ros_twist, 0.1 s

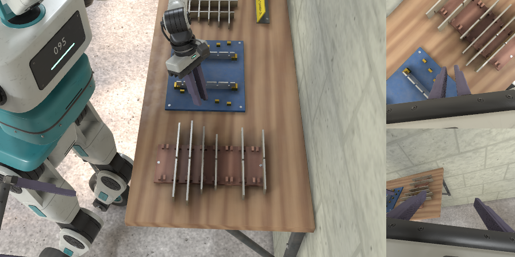R 360 -360 1076, 72 42 -55, 24 -89 -38, 128. L 422 207 907, 29 -10 -95, -28 -96 1, 20. Base. Camera 781 -628 1921, -26 56 -79, 92 40 -2

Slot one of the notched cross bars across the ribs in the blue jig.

right_twist: {linear: {x: 0.000, y: 0.000, z: 0.000}, angular: {x: 0.00, y: 0.00, z: 0.00}}
right_gripper: {position: 0.128}
left_twist: {linear: {x: 0.034, y: -0.138, z: 0.000}, angular: {x: -0.01, y: -0.03, z: -0.71}}
left_gripper: {position: 0.020}
cmd_vel: {linear: {x: 0.000, y: 0.000}, angular: {z: 0.00}}
